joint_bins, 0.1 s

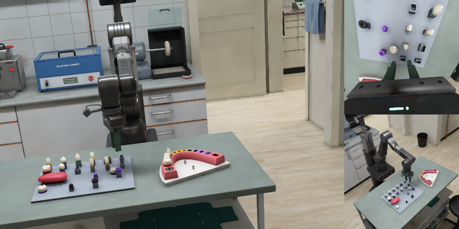R joints -2 37 66 0 77 75, 622 -45 977, 0 1 -100, -96 -29 0, 31. Torso joints 377. Base. Camera 2191 44 1567, -95 7 -30, 10 99 -8

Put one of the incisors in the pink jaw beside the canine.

132 129 128 128 128 137 72 128 128 128 128
